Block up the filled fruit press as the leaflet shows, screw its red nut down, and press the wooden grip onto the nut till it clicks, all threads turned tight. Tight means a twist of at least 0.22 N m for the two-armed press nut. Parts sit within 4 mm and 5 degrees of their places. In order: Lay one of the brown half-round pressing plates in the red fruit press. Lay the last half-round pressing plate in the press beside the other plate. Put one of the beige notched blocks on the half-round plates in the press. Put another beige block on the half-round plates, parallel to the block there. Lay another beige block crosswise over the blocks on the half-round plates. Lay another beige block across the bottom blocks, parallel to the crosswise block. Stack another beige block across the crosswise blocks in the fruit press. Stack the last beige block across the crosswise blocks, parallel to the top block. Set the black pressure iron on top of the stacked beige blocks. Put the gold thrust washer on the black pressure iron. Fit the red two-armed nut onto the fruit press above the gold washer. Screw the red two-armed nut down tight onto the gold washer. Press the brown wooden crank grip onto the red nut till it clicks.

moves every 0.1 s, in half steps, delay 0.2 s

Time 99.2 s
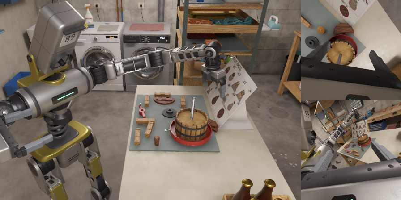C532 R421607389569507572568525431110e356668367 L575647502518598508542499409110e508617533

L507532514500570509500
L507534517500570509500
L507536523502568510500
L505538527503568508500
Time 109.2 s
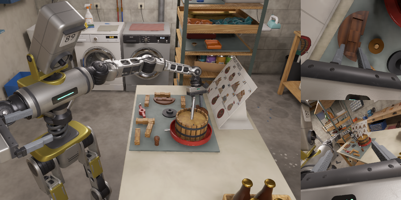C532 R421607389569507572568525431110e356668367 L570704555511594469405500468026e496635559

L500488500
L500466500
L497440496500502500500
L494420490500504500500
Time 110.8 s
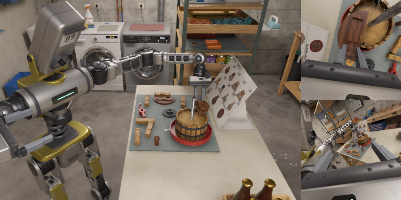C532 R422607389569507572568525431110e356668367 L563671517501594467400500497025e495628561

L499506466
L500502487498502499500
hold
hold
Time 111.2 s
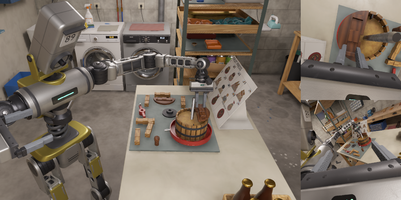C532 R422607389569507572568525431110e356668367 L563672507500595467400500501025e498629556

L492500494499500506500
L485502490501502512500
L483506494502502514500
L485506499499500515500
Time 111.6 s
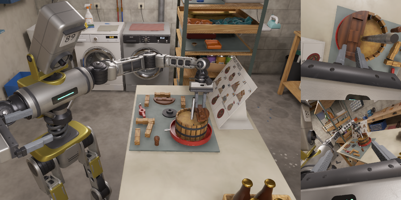C532 R422607389569507572568525431110e356668367 L561672506497594467400497502025e498629556

L491510500498500513500
L497512501500500509500
L500510500
L500508500
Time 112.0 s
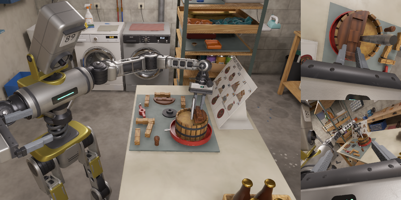C532 R422607389569507572568525431110e356668367 L559674506487593467401487503025e500629553

L502506501500500496500
L502506501499500493500
L500506500500500491500
L500508500500500491500
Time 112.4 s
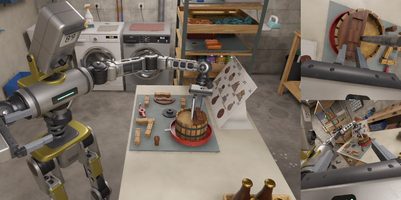C532 R422607389569507572568525431110e356668367 L559676506488594467401488503025e500630553

L499510502499500488500
L497510501500500487500
L497510501500500491500
L498510499498500495500
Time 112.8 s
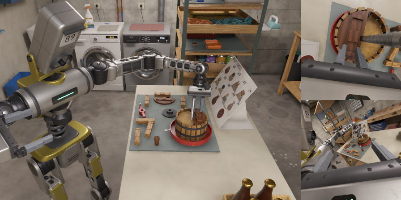C532 R421607389569507572568525431110e356668367 L559678506496594467400497503025e498630557

L498506499
hold
L500502500
hold
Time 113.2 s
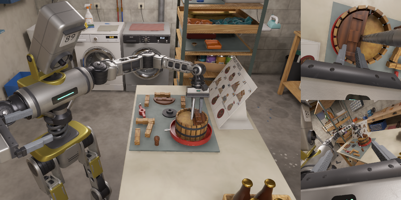C532 R421607389569507572568525431110e356668367 L558680506500594467400501503025e496630559

L500502500500500500512
hold
hold
hold
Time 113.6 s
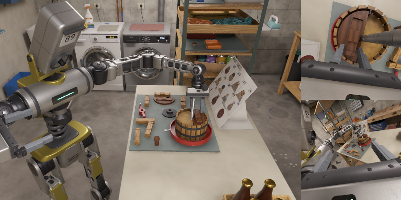C532 R421607389569507572568525431110e356668367 L558680506499594467400500502037e496630559

L500498500
L501478503
L497460510500496500500
L481466535500480500500
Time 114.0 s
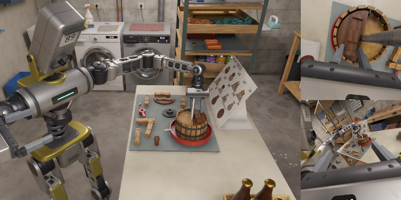C532 R422607389569507572568525431110e356668367 L558679506499594467400500503037e496630559

L462484561500464500500
L450504576502456501500
L449518580502454501500
L449526580502452501500e413480561
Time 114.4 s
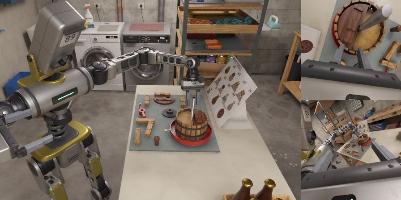C532 R422607389569507572568525431110e356668367 L553674516506594468401500484037e489627567

L447528579500452500500
L447528579500454500500
L447528579501454503500
L447530579501452503500e422482525
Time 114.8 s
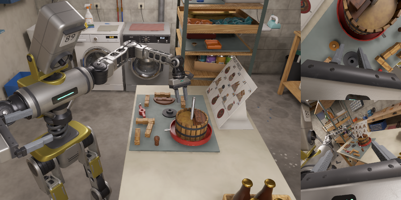C532 R422607389569507572568525431110e356668367 L541679533517595473414501449037e470622580

L446530581502452501500
L446528581502452501500
L447528579501452503500
L447530579499454502500e434486504
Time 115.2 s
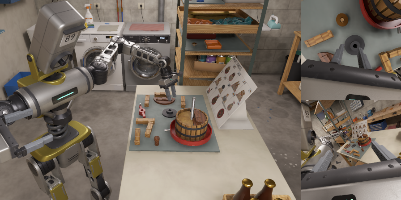C532 R422607389569507572568525431110e356668367 L529686551525595481438501421037e452617586

L446530581499454502500e437492501
L449526573502456501500e445488498
L455522565502462501500e457490497
L464518552501470503500e470492497
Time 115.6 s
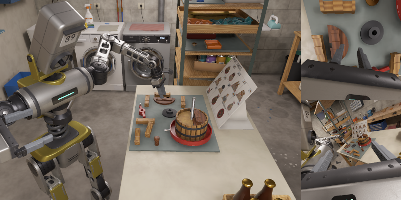C532 R421607389569507572568525431110e356668367 L517692569529595491470500405037e437614587

L475514539499478502500e477496498
L487508523500488500500
hold
hold
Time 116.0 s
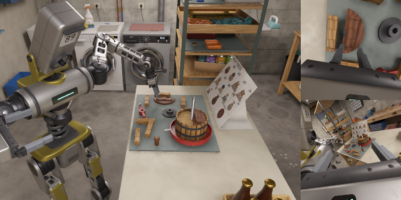C532 R422607389569507572568525431110e356668367 L511696579529596497491499400037e430612587

hold
hold
L507520499
L512540499
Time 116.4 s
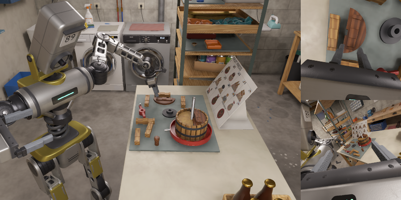C532 R422607389569507572568525431110e356668367 L510696579529596497491500400037e429612587

L512540499
L509530500
L504516500
hold
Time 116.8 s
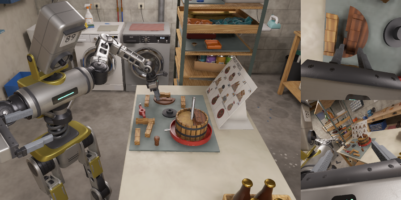C532 R422607389569507572568525431110e356668367 L513703579529596497491500400037e434614587

hold
L500500500500500500463
hold
hold
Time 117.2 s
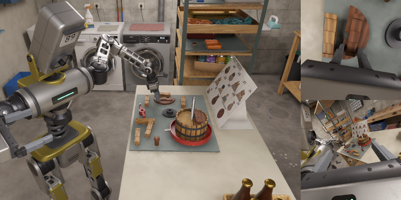C532 R421607389569507572568525431110e356668367 L513704579529596497491500400037e435615587

hold
L500496500
L501476498
L503450493500504500500e481490498
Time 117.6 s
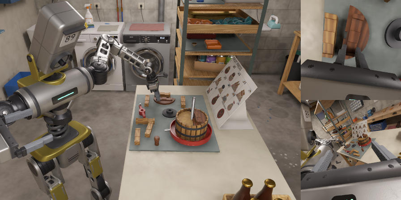C532 R422607389569507572568525431110e356668367 L513704579529596497491500400025e435615587

L509432471500520500500e486490498
L521424446500538500500e501490498
L530432428500552500500e522496500
L534444414500562500500e537506502
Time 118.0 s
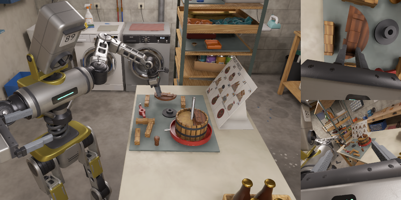C532 R421607389569507572568525431110e356668367 L515690573529596493476500403025e433612587

L535454408500568500500e550510502
L536458406498568499500e563516499
L537462405498568499500e573520495
L537462405500570500500e582522491
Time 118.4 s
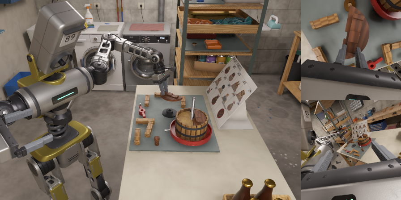C532 R421607389569507572568525431110e356668367 L523679553522596480432500426025e444614587

L534464405500570500500
L534466405498566499500
L537474405498560499500
L537484405500552500500
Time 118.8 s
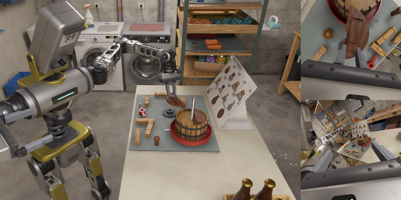C532 R422607389569507572568525431110e356668367 L530672535510596473406500465025e458618585

L536498411500538500500
L534508421500524500500
L525514439500512500500
L518514458
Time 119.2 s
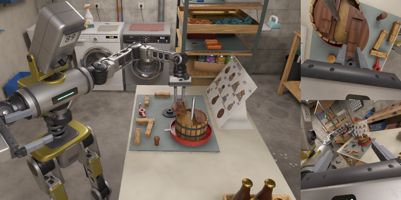C532 R422607389569507572568525431110e356668367 L538670514500596471400499500025e479623575

L509510477
L503504493
L501500498498500499500
hold
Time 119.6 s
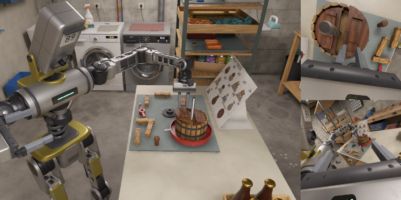C532 R422607389569507572568525431110e356668367 L541672506499596471400499503025e487626569

hold
L506500501501500494500
L513502500499500488500
L513504500498500486500
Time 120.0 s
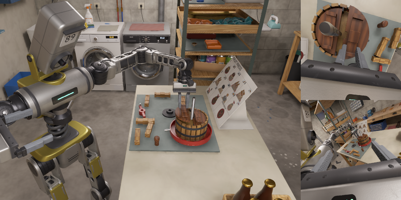C532 R422607389569507572568525431110e356668367 L541672506499595470400500503025e487626569

L513508500501500485500
L509510500500500487500
L502510501499500493500
L498510499499500497500
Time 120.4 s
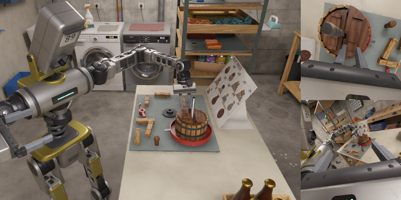C532 R422607389569507572568525431110e356668367 L544674506510595470401511503025e485626570

L500510500
L499506502501500503500
L497504501500500504500
L498506499500500509500
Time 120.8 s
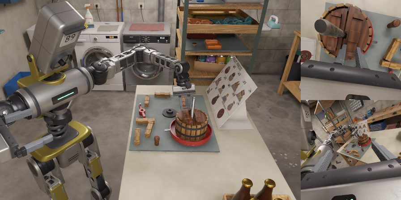C532 R422607389569507572568525431110e356668367 L544676506512595470401513503025e484625571

L498508499501500512500
L500510500500500513500
L502512501500500513500
L502512501500500509500
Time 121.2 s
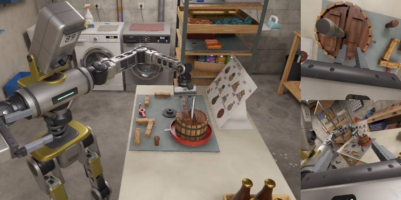C532 R422607389569507572568525431110e356668367 L544677506505595470400507503025e486626570

L502510501500500504500
L500506500
hold
L500502500
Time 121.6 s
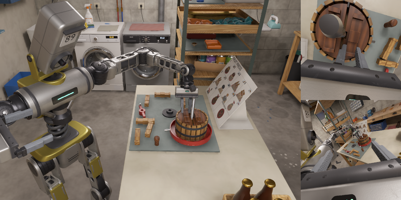C532 R421607389569507572568525431110e356668367 L545680506499595470400500503025e488627568

hold
L500502500500500500512
hold
hold
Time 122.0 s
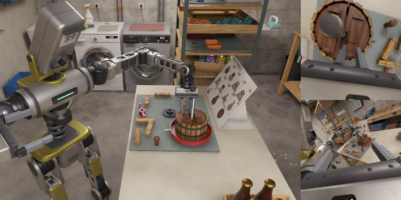C532 R421607389569507572568525431110e356668367 L544680506499595470400500503037e488627568

hold
L500498500
L501480503
L496460505500502500500
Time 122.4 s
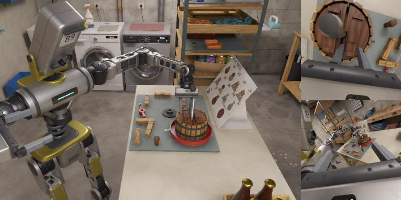C532 R421607389569507572568525431110e356668367 L544680506499595470400500503037e488627568

L465462508
L432478507502504501500
L413500510502506501500
L406516506500508500500e443482541
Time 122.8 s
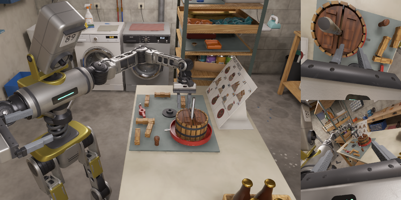C532 R422607389569507572568525431110e356668367 L539673507499596471400500504037e486626570

L406528506502508501500e442486537
L409534505502506501500
L413544505502506501500
L422552505500508500500
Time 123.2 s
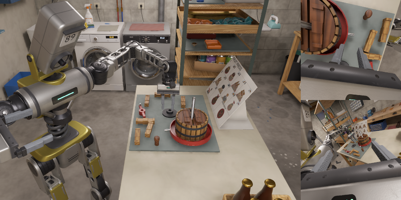C532 R421607389569507572568525431110e356668367 L519677509498596472400500509037e474622578

L437558506500508500500
L452560503502506501500
L468552502502504501500
L481540502
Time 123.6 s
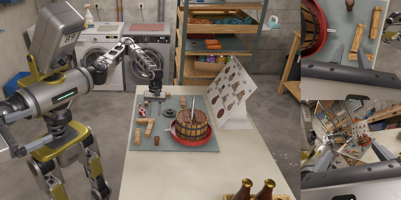C532 R421607389569507572568525431110e356668367 L503689510497596473401501515037e465618582

L490522502500502500500
hold
hold
hold
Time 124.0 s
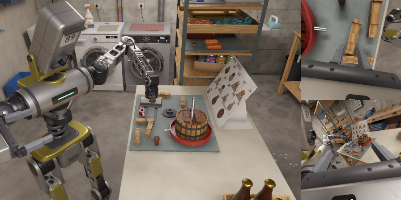C532 R422607389569507572568525431110e356668367 L499696511496596473401500517037e466617582

L500520500500502500500
L498540499500504500500
L497540496
L497530496
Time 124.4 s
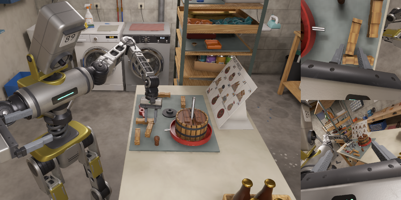C532 R421607389569507572568525431110e356668367 L499701510495596473402500518037e468617581

L499516497
L500506500
hold
hold
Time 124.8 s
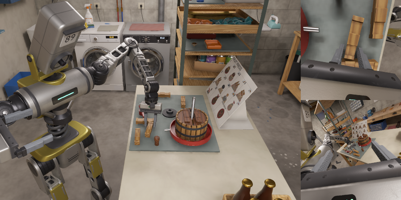C532 R422607389569507572568525431110e356668367 L499705510495596474402500518037e470618580

L500498500500500500463
hold
L500500500
hold
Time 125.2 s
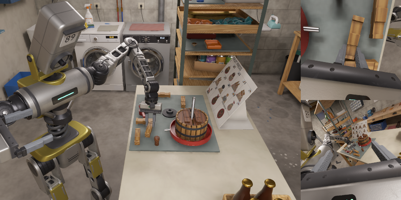C532 R422607389569507572568525431110e356668367 L499705510495596474402500518025e470618580

L500496500
L503474499500496500500e485502508
L509448500500488500500
L522426500500464500500
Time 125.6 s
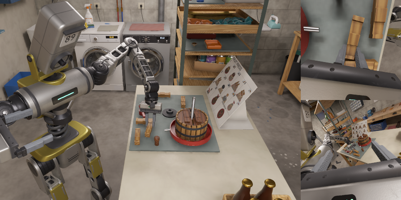C532 R422607389569507572568525431110e356668367 L499703510496596474401500517025e469618581

L534412499500442500500
L542414496500434500500
L548424492499430502500
L557438483500428500500
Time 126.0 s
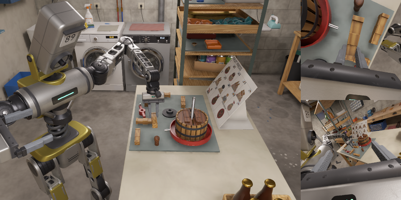C532 R421607389569507572568525431110e356668367 L505687510504596474401501486025e464617583

L563452475500428500500e552520480
L568466468500430500500e567528470
L574476462500430500500e581534457
L579486456501428498500
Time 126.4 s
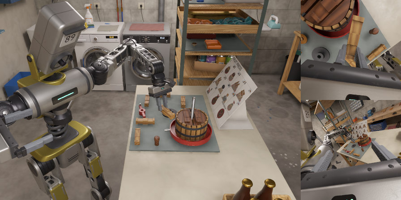C532 R421607389569507572568525431110e356668367 L517674506517596479423500437025e470619580

L581494452501428498500
L574500456500432500500
L565502462498440499500
L550510475499456497500
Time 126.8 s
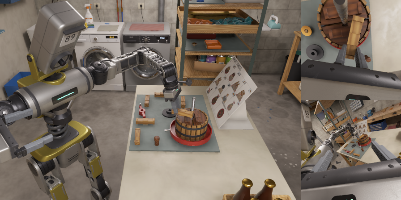C532 R422607389569507572568525431110e356668367 L534671496525597491466500406025e489627567

L532516489501470498500
L517512497501484498500
hold
L500502500500500500500
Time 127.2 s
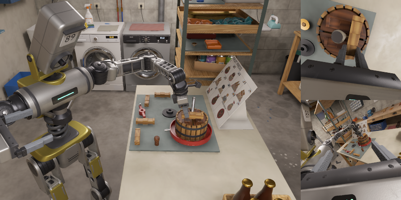C532 R422607389569507572568525431110e356668367 L544674491527596499497500400025e498631556

hold
hold
hold
L500502500
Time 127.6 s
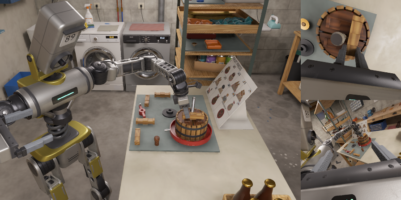C532 R422607389569507572568525431110e356668367 L544674491527596500497500400025e498631556

L499506497
L498508499
L500508500
L500508500
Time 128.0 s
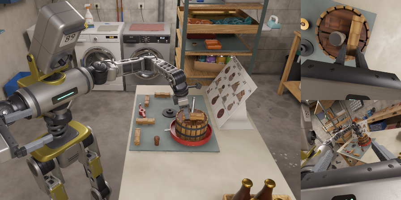C532 R422607389569507572568525431110e356668367 L544675491527596499497500400025e498632555

L500508500
L500506500
hold
hold
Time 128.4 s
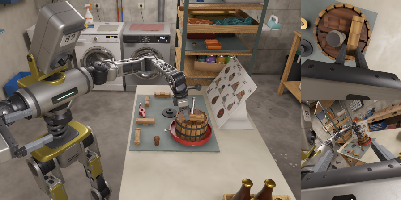C532 R421607389569507572568525431110e356668367 L544676491527596499497500400025e498632556

L500502500500500500512
hold
hold
hold
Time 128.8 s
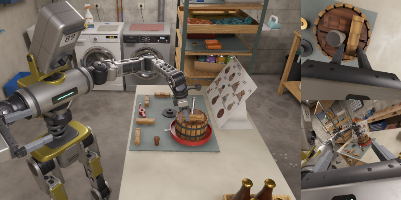C532 R422607389569507572568525431110e356668367 L544677491527596499497500400037e498632556

L500496500
L497476501
L488454506500496500500
L470452530500482500500
